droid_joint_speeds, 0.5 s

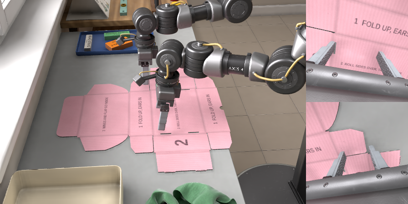R joints 20 -5 -5 71 1 -91 10, 544 -176 27, 2 6 -100, -7 -100 -6, 56. L joints 18 -7 -28 75 10 -86 15, 519 61 32, 15 -1 -99, -7 -100 0, 100. Torso joints 890. Base. Camera 632 1035 775, -8 -81 -58, -99 11 -3

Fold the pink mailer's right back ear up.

[0.00, 0.00, 0.00, 0.00, 0.00, 0.00, 0.00, 0.50, 0.02, -0.03, -0.04, -0.18, -0.10, 0.14, 0.15, 0.09, -0.002, 0.000, 0.000, 0.000]
